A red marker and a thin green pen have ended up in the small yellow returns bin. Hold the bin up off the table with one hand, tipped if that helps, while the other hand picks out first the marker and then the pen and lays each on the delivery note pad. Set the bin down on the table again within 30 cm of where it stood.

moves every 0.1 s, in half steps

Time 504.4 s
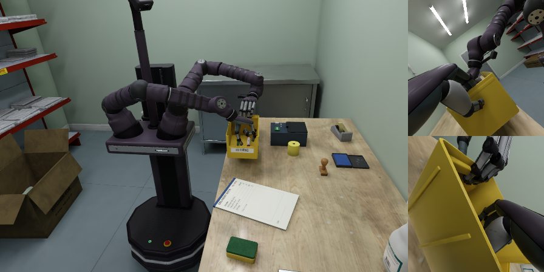C527 R544666555517596478595490531028t515511640i515572641m506535580r491532571l478532563e420590553 L543649585474575439529566569002t516468639i520447640m505454641r487455636l472444620e489596668

R497520500t500504500i500495500e505514496
R497516500i500495500
R497510500t500503500i500495500
Rt500504500i500495500
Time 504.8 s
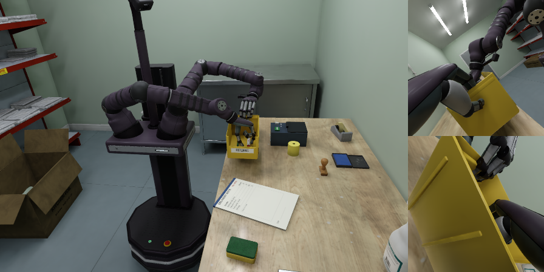C527 R544669555517596478595490531020t515515640i515565641m506535580r491532571l478532563e420592553 L543649585474575439529566569002t516468639i520447640m505454641r487455636l472444620e489596668

Rt500504500i500495500
R497502500t500505500i499495500
Rt500505500i499495500
Rt500505500i500495500
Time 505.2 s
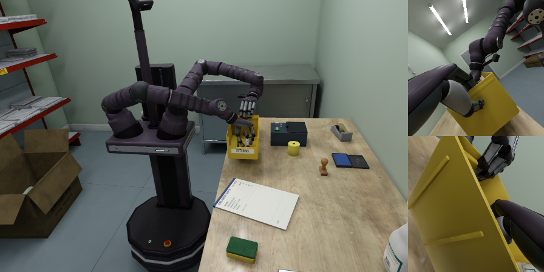C527 R544669555517596478595490531012t515520640i515559641m506535580r491532571l478532563e421592552 L543649585474575439529566570002t516468639i520447640m505454641r487455636l472444620e489595668

Rt500505500i500494500
Rt500505500i500494500
Rt500505500i500494500
Rt501502499i501497498r500500499l500500499
